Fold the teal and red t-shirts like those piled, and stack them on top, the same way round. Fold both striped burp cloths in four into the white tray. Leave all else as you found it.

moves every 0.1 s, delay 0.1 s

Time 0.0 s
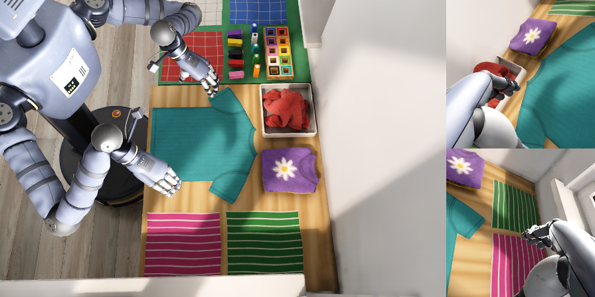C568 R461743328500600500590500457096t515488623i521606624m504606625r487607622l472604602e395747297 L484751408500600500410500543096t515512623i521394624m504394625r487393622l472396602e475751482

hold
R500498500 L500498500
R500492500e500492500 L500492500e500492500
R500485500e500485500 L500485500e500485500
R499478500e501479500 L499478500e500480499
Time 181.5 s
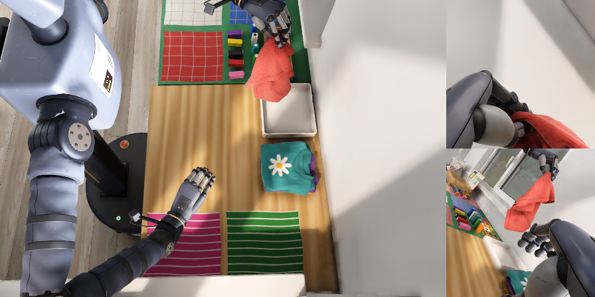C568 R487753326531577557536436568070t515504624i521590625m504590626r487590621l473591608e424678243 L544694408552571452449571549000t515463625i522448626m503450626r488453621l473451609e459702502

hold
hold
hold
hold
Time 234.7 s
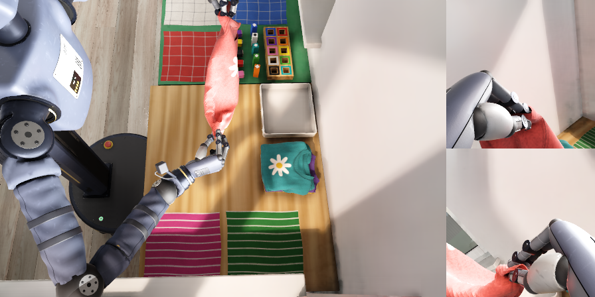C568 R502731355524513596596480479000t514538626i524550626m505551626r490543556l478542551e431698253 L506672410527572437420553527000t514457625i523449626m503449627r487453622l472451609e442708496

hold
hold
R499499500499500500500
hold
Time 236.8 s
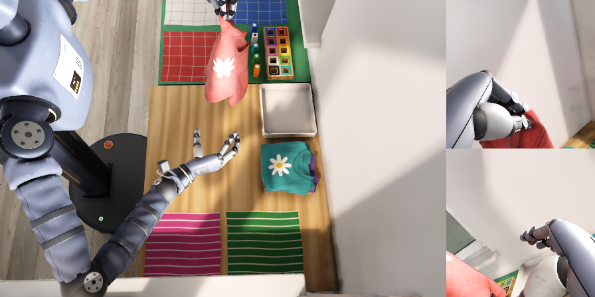C568 R501733357523514596596483480096t515488623i521602625m504606625r488606622l472603603e433699254 L506671409531572438423557528000t514457625i523449626m503449627r487453622l472451609e443707495

Rl500501500
Rl500501500
hold
hold
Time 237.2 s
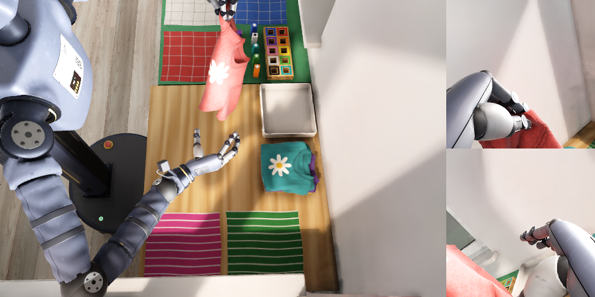C568 R501733357523514596596483480096t515488623i521603625m504606625r488606622l472605602e433699254 L506671409531572438423557528000t514457625i523449626m503449627r487453622l472451609e443707495

hold
hold
hold
hold
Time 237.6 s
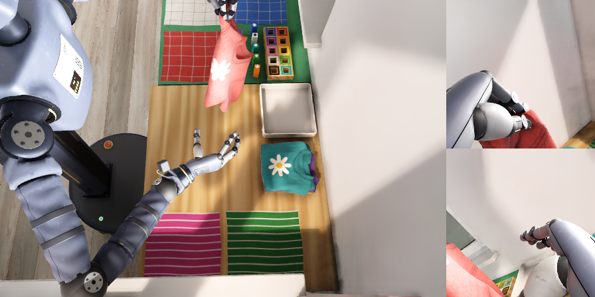C568 R501733357523514596596483480096t515488623i521603625m504606625r488606622l472605602e433699254 L506671409531572438423557528000t514457625i523449626m503449627r487453622l472451609e443707495

hold
hold
hold
hold
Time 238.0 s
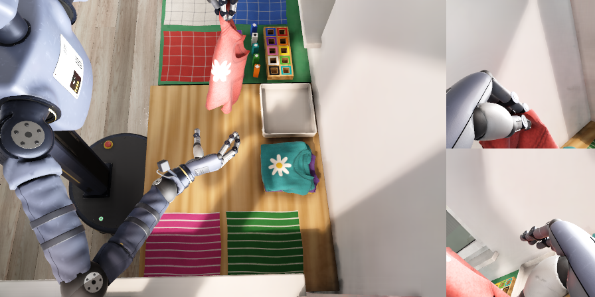C568 R501733357523514596596483480096t515488623i521603625m504606625r488606622l472605602e433699254 L506671409531572438423557528000t514457625i523449626m503449627r487453622l472451609e443707495

hold
hold
hold
hold
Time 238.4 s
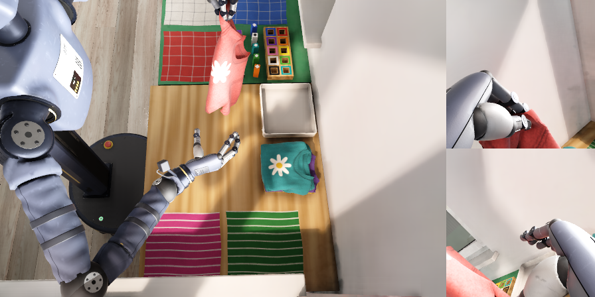C568 R501733357523514596596483480096t515488623i521603625m504606625r488606622l472605602e433699254 L506671409531572438423557528000t514457625i523449626m503449627r487453622l472451609e443707495

hold
hold
hold
hold
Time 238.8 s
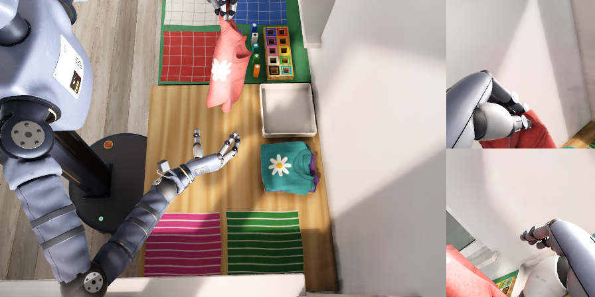C568 R501733357523514596596483480096t515488623i521603625m504606625r488606622l472605602e433699254 L506671409531572438423557528000t514457625i523449626m503449627r487453622l472451609e443707495

hold
hold
hold
hold
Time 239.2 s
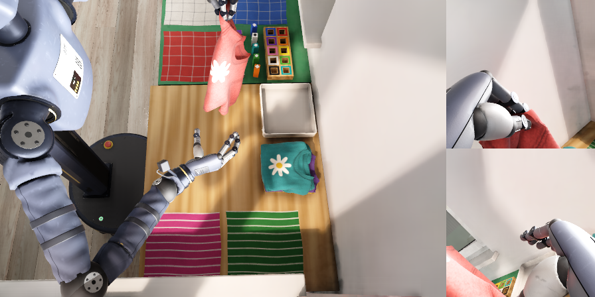C568 R501733357523514596596483480096t515488623i521603625m504606625r488606622l472605602e433699254 L506671409531572438423557528000t514457625i523449626m503449627r487453622l472451609e443707495

hold
hold
hold
hold
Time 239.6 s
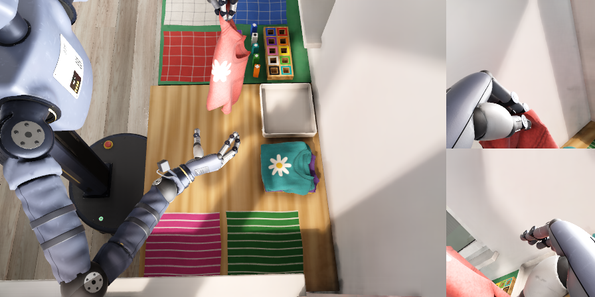C568 R501733357523514596596483480096t515488623i521604625m504606625r488606622l472605602e433699254 L506671409531572438423557528000t514457625i523449626m503449627r487453622l472451609e443707495

hold
hold
hold
hold
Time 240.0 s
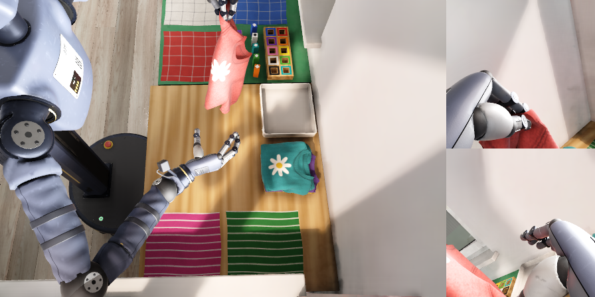C568 R501733357523514596596483480096t515488623i521604625m504606625r488606622l472605602e433699254 L506671409531572438423557528000t514457625i523449626m503449627r487453622l472451609e443707495

hold
hold
hold
hold
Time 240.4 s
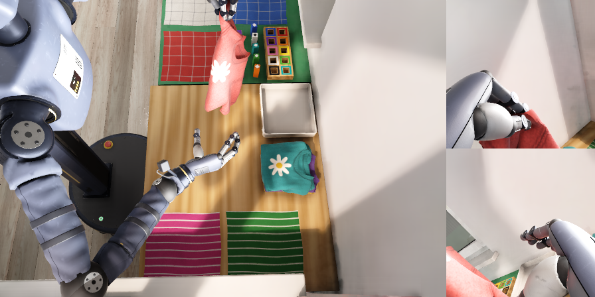C568 R501733357523514596596483480096t515488623i521604625m504606625r488606622l472605602e433699254 L506671409531572438423557528000t514457625i523449626m503449627r487453622l472451609e443707495

hold
hold
hold
hold
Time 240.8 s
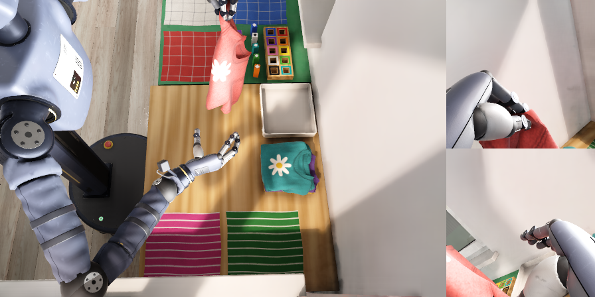C568 R501733357523514596596483480096t515488623i521604625m504606625r488606622l472605602e433699254 L506671409531572438423557528000t514457625i523449626m503449627r487453622l472451609e443707495

hold
hold
hold
hold
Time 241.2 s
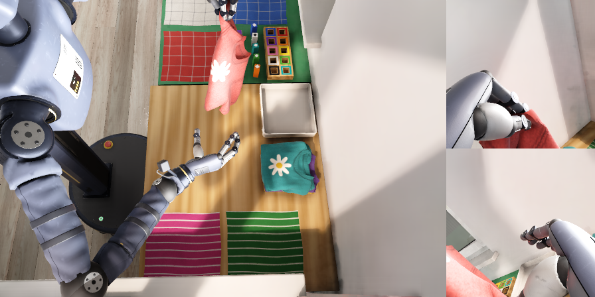C568 R501733357523514596596483480096t515488623i521604625m504606625r488606622l472605602e433699254 L506671409531572438423557528000t514457625i523449626m503449627r487453622l472451609e443707495

hold
hold
hold
hold
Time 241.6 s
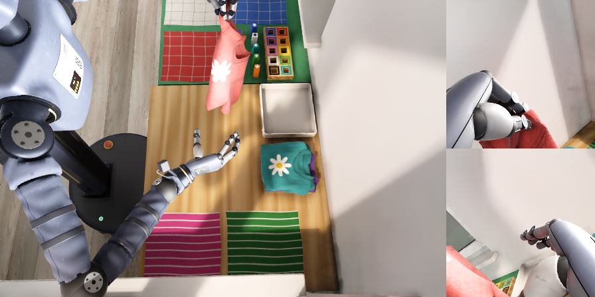C568 R501733357523514596596483480096t515488623i521604625m504606625r488606622l472605602e433699254 L506671409531572438423557528000t514457625i523449626m503449627r487453622l472451609e443707495

hold
hold
hold
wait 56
R502502501503497501500t500510502i500496501m500496500r500496500l500497502 L500500501501503500500
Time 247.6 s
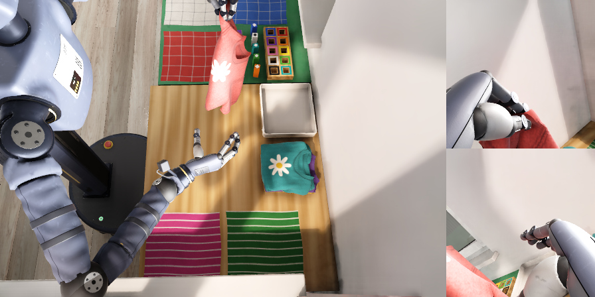C568 R501733357523514596596483480096t515488623i521604625m504606625r488606622l472605602e433699254 L506671409531572438423557528000t514457625i523449626m503449627r487453622l472451609e443707495

R504505503505494502500t500518502i500488501m500488500r500489500l500491505 L499499502501506500500
R505506504505494502500t500516501i500490500m500488500r500489500 L499498502500507499500
R504506504505494502500t500511500i500493499m500488500r500489499l501491504 L499499501499508500500
R504506503505494502500t500510500i500492499m500488500r500489500l501490503 L499499501500512500500
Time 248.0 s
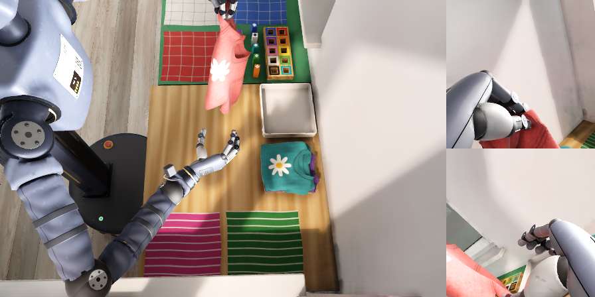C568 R503735358515508598598486486073t515505625i521592626m504594625r488595622l472596607e434700255 L506670410526572436426557534000t514457625i523449626m503449627r487453622l472451609e443707496

R504506503505494502500t500507500i500489500m500488500r500488500l500489502 L500499502501515499500
R504506504505493502500i500500499m499500500r500495500l500495501 L501499501500517499500
R505506504505493502500t501514499i500496500m500499500r500496500l500497500 L501499501500518499500
R505506504505494503500t500500499i500499500m500499500r500497500l500498500 L500498501500518499500
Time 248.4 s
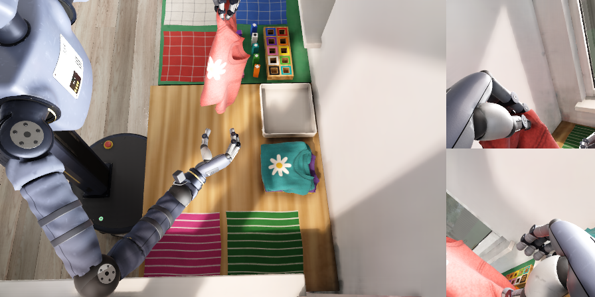C568 R504737360505501600599490495057t515513625i521585625m504585625r488584622l472585609e438702258 L505670410512573432436558550000t514457625i523449626m503449627r487453622l472451609e444707494

R505506503504494503500t500508499i500491500m500493499 L500499501501518499500
R504506503505494502500t499494500i500497500m500496500l500499500 L500499501501518499500
R504506504505494502500 L500499500501518499500
R504506504505493502500 L500499500500518499500
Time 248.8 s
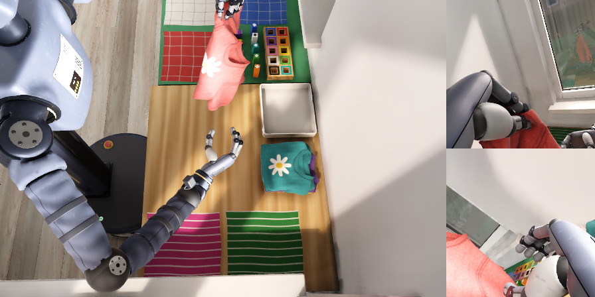C568 R505740361496494600600494504047t515517624i521579625m504580625r488581622l472583609e443702261 L504670411495573432453558566000t514457625i523449626m503449627r487453622l472451609e450707489

R504506504505493502500 L500499500500518499500
R504506504505494502500 L500498501501518499500
R504506504505494502500 L500498500501518499500
R504506504505494502500 L500499500501518499500
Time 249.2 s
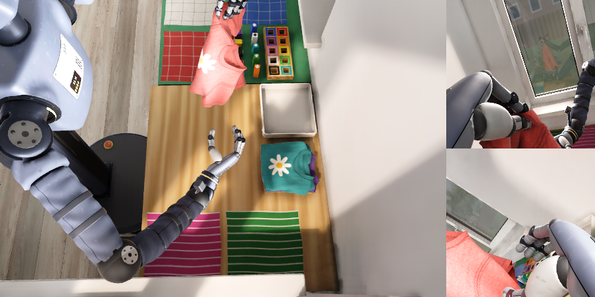C568 R507742363486486598599496513051t515513624i521580625m504580625r488581622l472583609e449704266 L504669411478574436473558577000t514457625i523449626m503449627r487453622l472451609e457704482

R504506504504494502500 L500499499501518500500
R504506504504494502500 L500498500501518500500
R504506505505493502500 L500499500501517499500
R504506505505493503500 L500499500500513499500
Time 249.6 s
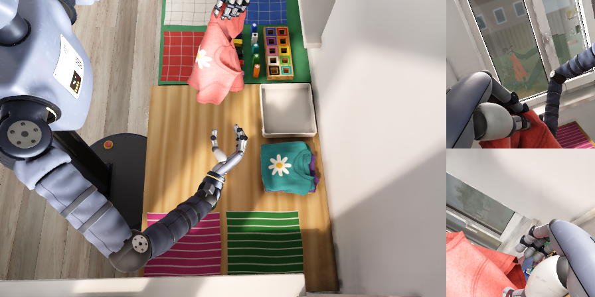C568 R508745365478479595597498523051t515513624i521580625m504580625r488581622l472583609e453706272 L503669411462574445495558582000t514457625i523449626m503449627r487453622l472451609e465699473

R504506505505494503500 L500499500500509500500
R504506504505494502500 L499498501500508500500
R503506504505494502500 L499498501500507500500
R502503503 L499499500
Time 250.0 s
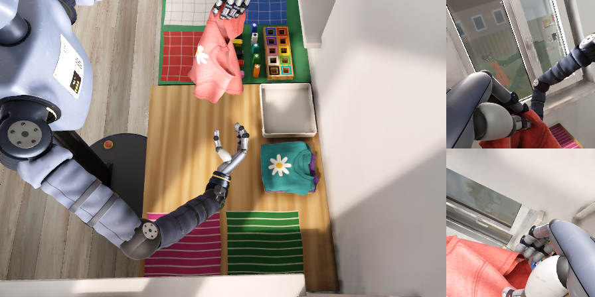C568 R510747367469471591595500532051t515513624i521580625m504580625r488581622l472583609e458709279 L503668412455575451507558581000t514457625i523449626m503449627r487453622l472451609e468695468

L499500500501501500500
R500499500500500500500
hold
hold
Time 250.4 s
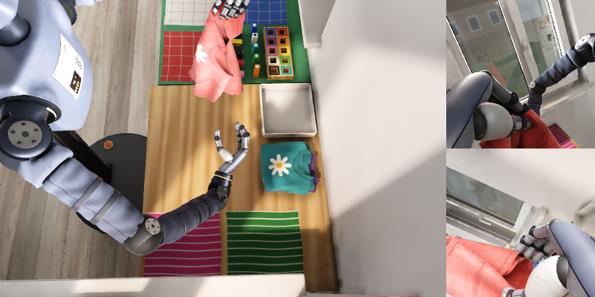C568 R510748367468469589594500534051t515513624i521580625m504580625r488581622l472583609e459711281 L503668412454575452509557582000t514457625i523449626m503449627r487453622l472451609e469694467

hold
hold
hold
hold
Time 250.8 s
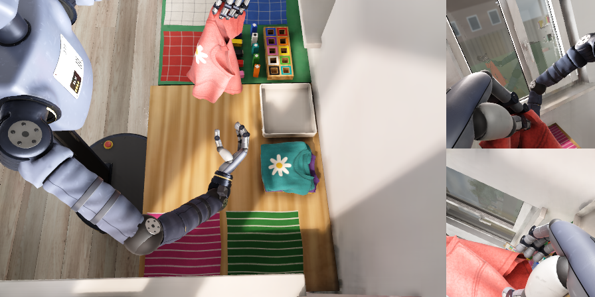C568 R510748367468469589594500534051t515513624i521580625m504580625r488581622l472583609e459711281 L503668412454575452508557582000t514457625i523449626m503449627r487453622l472451609e469694467

hold
hold
hold
hold
hold
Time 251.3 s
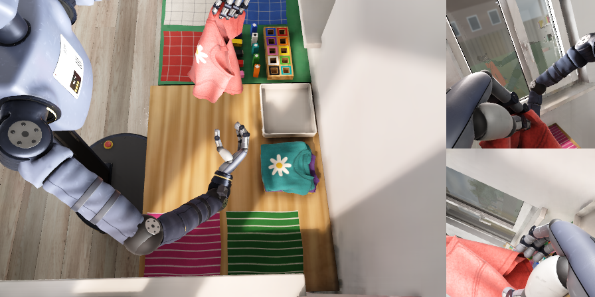C568 R510747367468469589594500534051t515513624i521580625m504580625r488581622l472583609e459711281 L503668412454575452508557582000t514457625i523449626m503449627r487453622l472451609e469694467

hold
R500499514500497500500t500502500i500498500m500498500r500498500l500499500
R500497528500493500500t500505500i500495500m500495500r500495500l500496500
R501496534500491500500i500495500m500495500r500495500l500496500
R501497532500492500500t500504500i500496500m500495500r500495500l500496500
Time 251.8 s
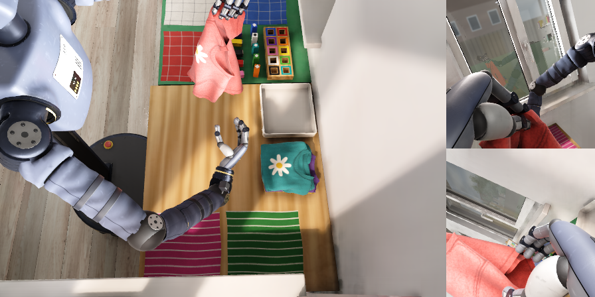C568 R510747373463469588592500539047t515515624i521578625m504578625r488578622l472581609e461711285 L503668411454575452508557582000t514457625i523449626m503449627r487453622l472451609e469694467

R500496529500492500500m500499500l500496500
R500495526500492500500t501509499i500495499m500498499e513497524
R500495524500492500500t500501500i500499500m500499500l500499500
R500496523500493500500t501506499i500496499m500497499
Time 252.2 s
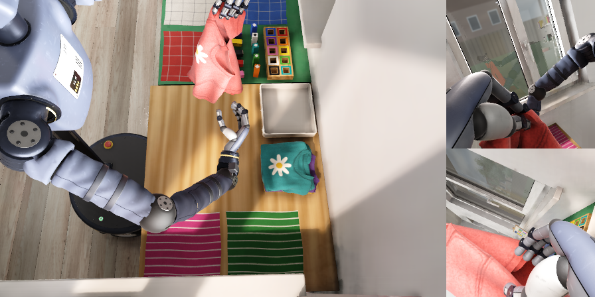C568 R510745385453469582587500550037t515521624i521573625m504574625r488574622l472576609e466711296 L503668412454575452508557582000t514457625i523449626m503449627r487453622l472451609e469694467

R498496520499496500500t500497501i500502501m500500501
R495495517m500501500
R491494515500500500500
R488494514
